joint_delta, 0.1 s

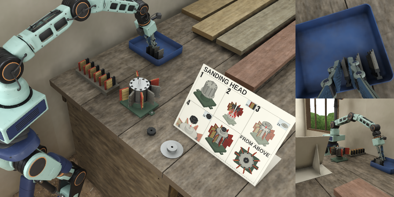R joints 11 70 -11 44 15 45 -5, 793 -199 68, 37 -8 -93, -28 -96 -2, 17. Torso joints 365. Base. Camera -578 -928 1105, 65 35 -68, 50 -87 3

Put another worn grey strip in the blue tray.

R500494500502499504500500 B500500500
